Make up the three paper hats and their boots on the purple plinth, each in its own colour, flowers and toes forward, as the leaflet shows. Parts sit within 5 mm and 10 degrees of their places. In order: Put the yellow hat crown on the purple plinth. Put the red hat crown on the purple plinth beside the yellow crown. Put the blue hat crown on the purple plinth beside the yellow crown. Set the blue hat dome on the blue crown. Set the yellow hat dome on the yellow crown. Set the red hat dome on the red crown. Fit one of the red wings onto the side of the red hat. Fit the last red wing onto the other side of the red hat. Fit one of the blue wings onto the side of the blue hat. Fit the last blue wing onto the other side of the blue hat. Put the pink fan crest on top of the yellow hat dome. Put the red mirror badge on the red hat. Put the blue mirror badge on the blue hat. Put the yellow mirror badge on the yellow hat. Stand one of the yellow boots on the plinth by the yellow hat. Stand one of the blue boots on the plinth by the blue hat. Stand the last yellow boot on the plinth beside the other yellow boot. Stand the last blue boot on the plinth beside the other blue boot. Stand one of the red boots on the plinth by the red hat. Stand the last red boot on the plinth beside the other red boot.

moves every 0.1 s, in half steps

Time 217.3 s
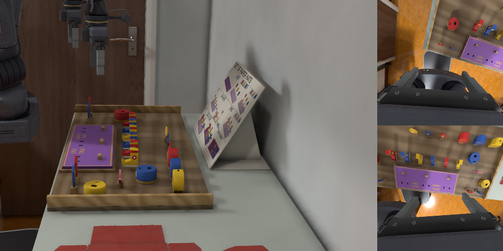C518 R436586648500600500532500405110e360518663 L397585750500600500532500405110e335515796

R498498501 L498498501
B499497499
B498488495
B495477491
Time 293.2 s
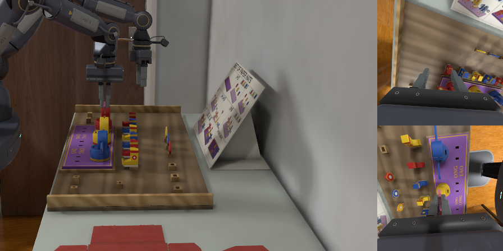C518 R439619667500600499401500488006e395529610 L462617739500600493527494404055e387537734

R491520522 L526492581513530500500
R497516503 L518494560506516500500
R499508498 L511494539504506499500
L506496523
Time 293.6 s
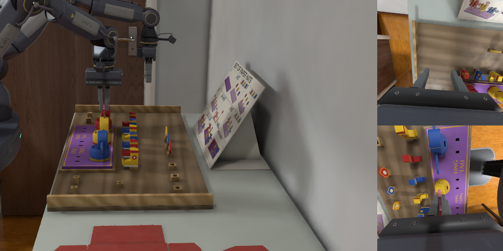C518 R438623670500600500401500488006e396530613 L467616753500600499512499401055e391543737

hold
L500498500
hold
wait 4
R499500498 L497498495
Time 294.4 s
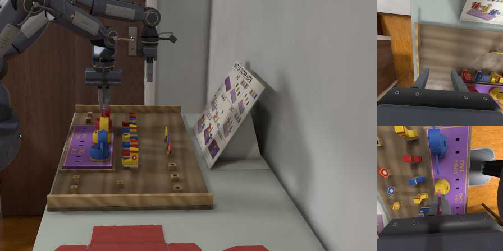C518 R438623670500600500401500488006e396530613 L467616754500600500512500401055e392544737

hold
hold
hold
hold
R499502498499498502500
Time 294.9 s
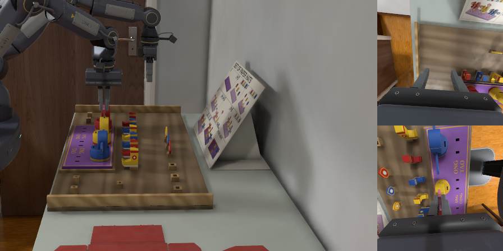C518 R438623670500600500401500488006e396530612 L467616754500600500512500401055e391543737

R499504498
R499508498
R498508499
R499510498
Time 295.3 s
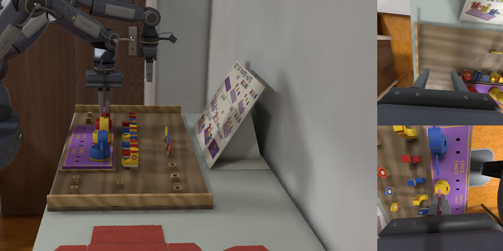C518 R438625670499600499401499488006e397531613 L467616754500600500512500401055e391543737

R499510498
R499510498
R498510499
hold
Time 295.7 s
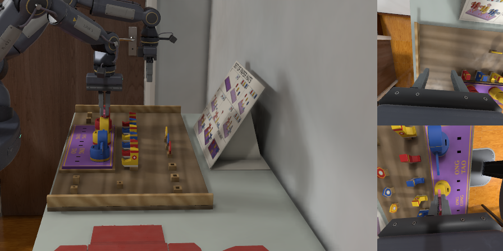C518 R438627670499600500401499488006e398531613 L467616754500600500512500401055e391543737

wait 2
R497502497500500500540
R497502497500500500540
R496502499500500500540
R498500499500500500540
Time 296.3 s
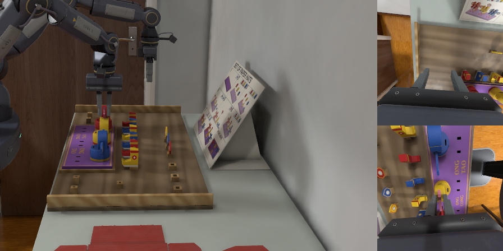C518 R438627670499600500401499488023e398531613 L467616754500600500512500401055e391543737

R498498499500500500540
hold
hold
hold
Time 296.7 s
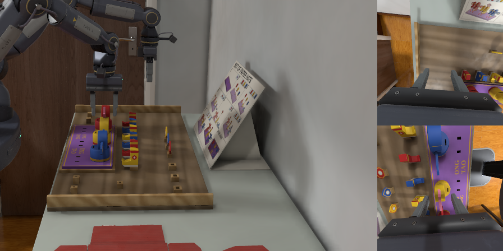C518 R438627670499600500401499488055e398531614 L467616754500600500512500401055e391543737

hold
R499500498
R499486498
R499462498
R516444494500492500500
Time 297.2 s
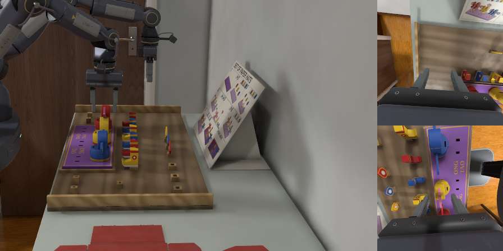C518 R438622669499600500401499487055e397530613 L467616754500600500512500401055e391543737

R550446488500480500500
R579460480500462500500e534526489
R588480476500446500500e548540492 L501498498
R592492473501434498500
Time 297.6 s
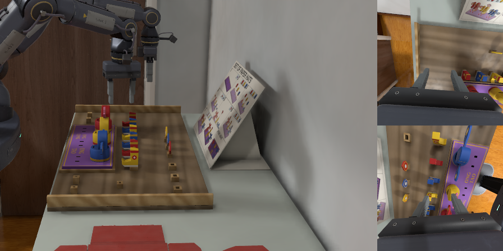C518 R454615666499600499409499458055e402534611 L467616754500600500512500401055e392543737

R591498475501430498500
R591502475500428500500
R588512476500430500500
R586524478501430498500
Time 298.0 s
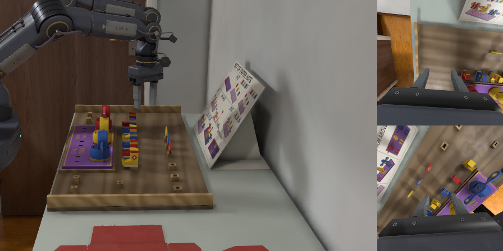C518 R474617661499600500441499419055e412545612 L467616754500600500512500401055e391543737

R582538479501428498500
R568552483500430500500
R555568485501430498500
R541582489501434498500
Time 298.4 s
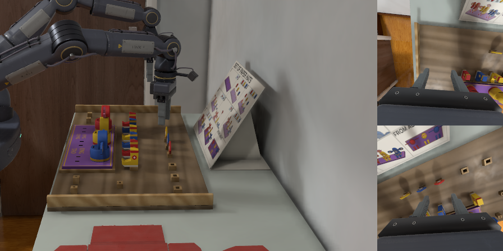C518 R487629658500600500487500401055e421560616 L467616754500600500512500401055e391543737

R528588492501444498500
R516588494501460498500
R506576495501480498500
R499560498500492500500e513538498
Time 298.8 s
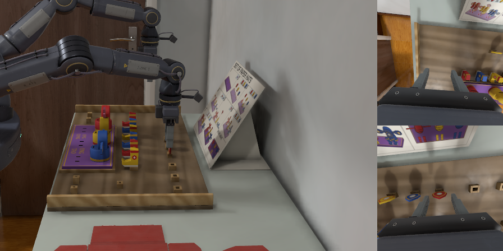C518 R491647657500600500512500401055e425570616 L467616754500600500512500401055e391543737

R498540499
R498522499
hold
R496500499
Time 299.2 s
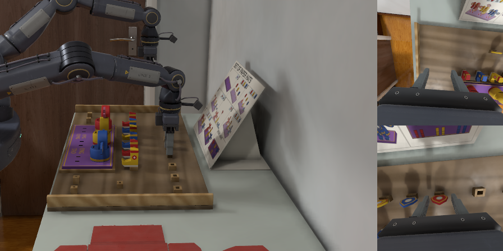C518 R491651657500600500512500401055e426574616 L467616754500600500512500401055e391543737

hold
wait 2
R498498499501500498482
hold
hold
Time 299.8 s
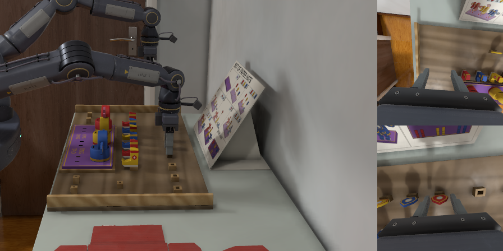C518 R491651657500600500512500401044e426573615 L467616754500600500512500401055e391543737

hold
hold
hold
R499490498
R499472498
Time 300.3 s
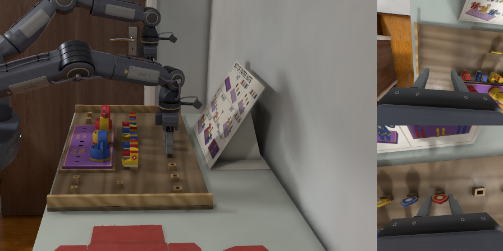C518 R491650657500600500512500401041e426573615 L467616754500600500512500401055e391543737

R498450499
R496436499
R488422505499500502500
R475402513
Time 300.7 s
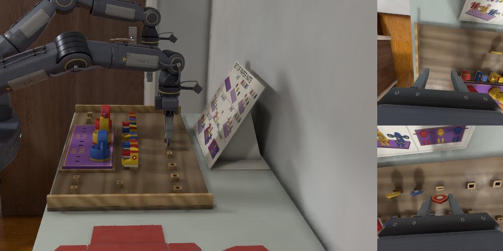C518 R490636658500600500512500401041e424567616 L467616754500600500512500401055e391543737

R454396528
R435406543
R419426555
R405446566e468448503
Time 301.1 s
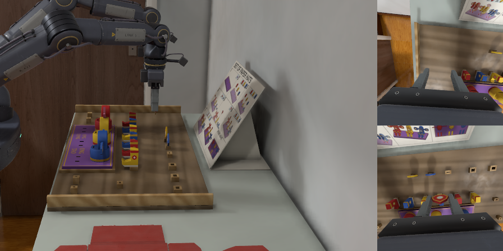C518 R476618668500600500512500401041e417554616 L467616754500600500512500401055e391543737

R400466568
R397480573
R396490575
R398496574
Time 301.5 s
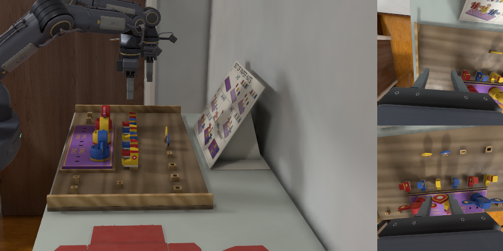C518 R455614683500600499512499401041e411545619 L467616754500600500512500401055e392543737

R397498573
R394502575
R400512570
R405528567e490502541
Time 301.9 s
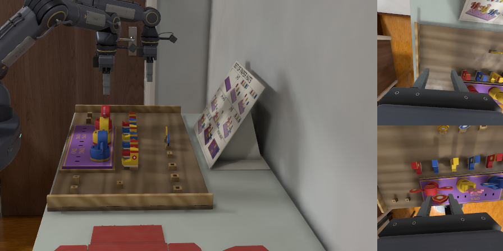C518 R434616698500600499512499401041e405540626 L467616754500600500512500401055e392543737

R426548551
R458568527
R483574509
R494566500
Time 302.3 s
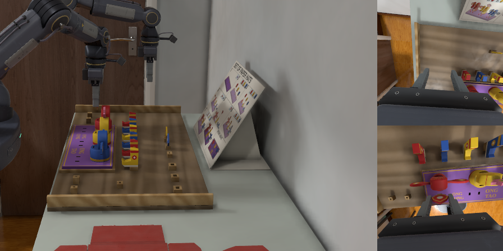C518 R426630704500600499512499401041e406543633 L467616754500600500512500401055e392543737

R499548498502500501500
R499534498
R499520498
hold
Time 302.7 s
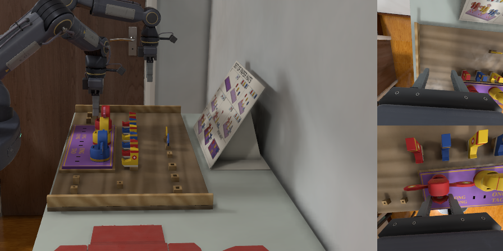C518 R426636704499600500512500401041e407546634 L467616754500600500512500401055e392543737

hold
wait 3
R499500498499500498500
R501500498496500493500
R500500500494500492500
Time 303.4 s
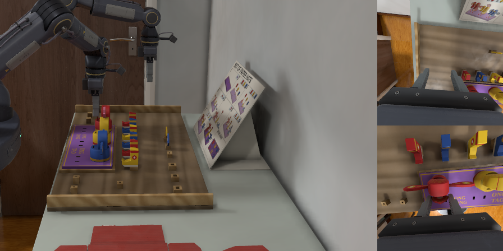C518 R426637704501600499512499401041e407546635 L467616754500600500512500401055e392543737

R500502500
R499504498
R499508498
R499508498
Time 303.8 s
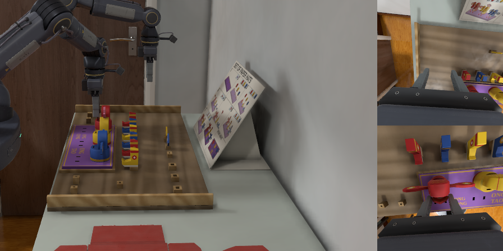C518 R426638704503600497512497401041e406546636 L467616754500600500512500401055e392543737

R499510498
R499508498
R499510498
R498506499
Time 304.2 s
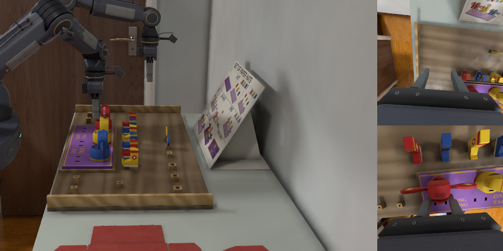C518 R426640704503600497512497401041e407547637 L467616754500600500512500401055e392543737

hold
hold
hold
R499500498500498500514
hold
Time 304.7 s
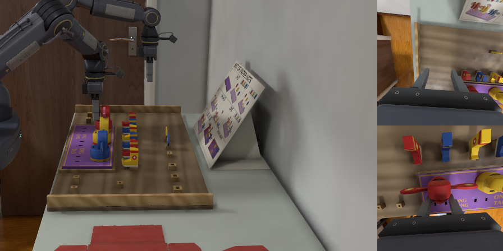C518 R426640704503600497513497401041e407547637 L467616754500600500512500401055e392543737

R499500498500500500500
hold
hold
hold
R496484499
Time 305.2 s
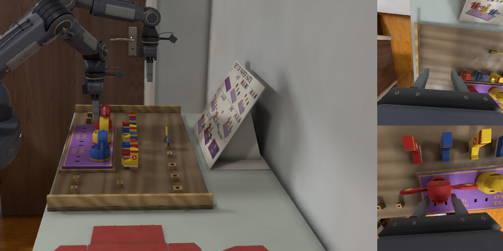C518 R426640704503600497512497401055e407547637 L467616754500600500512500401055e392543737

R496460499
R498434499
R499422498e489478482
R520430487
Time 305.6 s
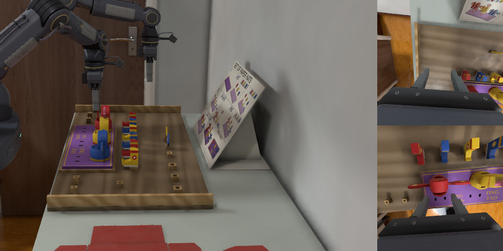C518 R426629704503600497512497401055e404543635 L467616754500600500512500401055e392543737

R559452472
R590476456
R608492445501500502500
R616498441
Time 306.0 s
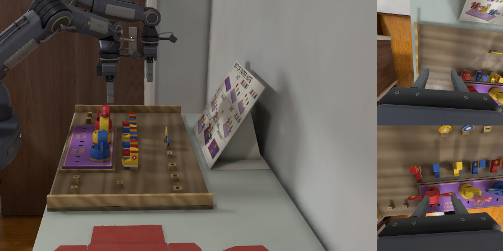C518 R442623697503600497512497401055e408545629 L467616754500600500512500401055e392543737

R620500442502500501500
R617504443502500501500
R618510441e543564496
R613526444502502501500
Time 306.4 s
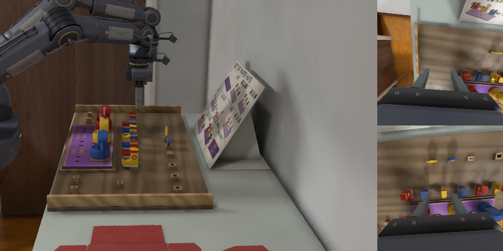C518 R467624686501600499512498401055e416554627 L467616754500600500512500401055e391543737

R607546449
R588566456502500501500
R564582467
R535584481
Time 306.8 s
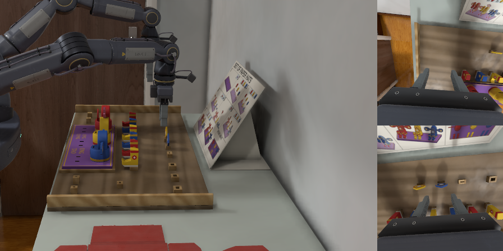C518 R486636677499600500512500401055e423572630 L468616754500600500512500401055e391543737

R515578492
R502560499
R498540499
R498520499
